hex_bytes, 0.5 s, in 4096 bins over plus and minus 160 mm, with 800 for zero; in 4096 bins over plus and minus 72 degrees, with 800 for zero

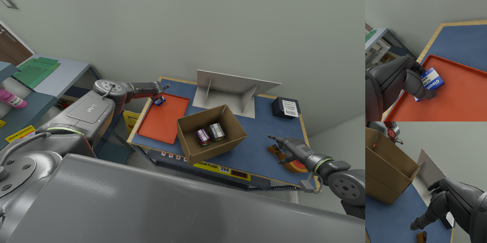R 351 463 146, -6 97 25, -22 -26 94, 61, tips 12 -11 103, 13 89 103, 5 37 62, -8 34 55, -18 33 50. L -157 678 566, 24 97 3, 69 -15 -71, 29, tips 12 -10 105, 12 -68 106, 5 -36 62, -8 -34 56, -18 -33 50. Base. Head 12 60. Camera 1558, 0 87 50, 100 0 0

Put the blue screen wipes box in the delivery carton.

8058037FF8008008003CE8008008008008008008008008008008008008008008008C4A373077CD79F8C7D928117657DF8108857E28007FF7CA8008017D680A8007E3800800800800800
